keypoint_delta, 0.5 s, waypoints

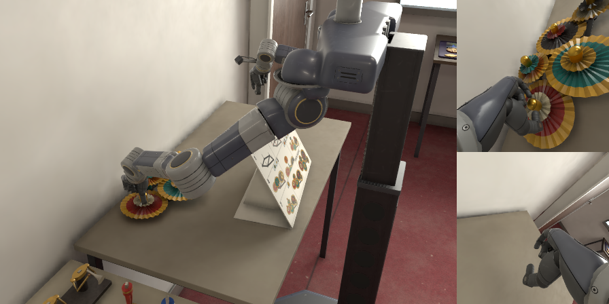R 112 735 1743, 0 100 -1, -16 1 99, 22, tips 17 21 106, 17 73 107, 7 43 74, -10 40 66, -21 39 60. L -281 889 1224, 1 100 0, 32 0 -95, 19, tips 17 -23 106, 17 -71 107, 7 -44 73, -10 -40 64, -22 -39 58. Base. Camera 1735, 0 50 86, 100 0 0

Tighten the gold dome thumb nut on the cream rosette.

R501499499499501501499501501t500500500i500500500m500501499r500500500l500500500 L500499500498501506503501492t500495500i500505500m500500501r500500501l501500502 B500500500
